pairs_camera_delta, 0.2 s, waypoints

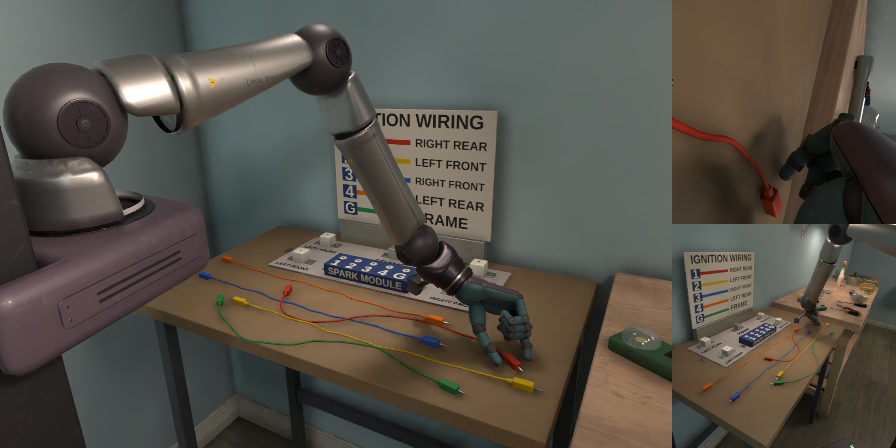R 287 214 820, 21 86 -47, 95 -6 31, 26, tips 15 19 125, 15 75 125, 6 44 74, -10 40 66, -21 39 60. Base. Camera 503, -5 -94 -33

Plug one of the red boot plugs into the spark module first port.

position x=+0 y=+3 z=+1 grip=+1 thumb thumb_x=+0 thumb_y=+0 thumb_z=+0 index index_x=+1 index_y=+0 index_z=+0 middle middle_x=+0 middle_y=+0 middle_z=-1 ring ring_x=+0 ring_y=+0 ring_z=+0 little little_x=+0 little_y=+0 little_z=+0
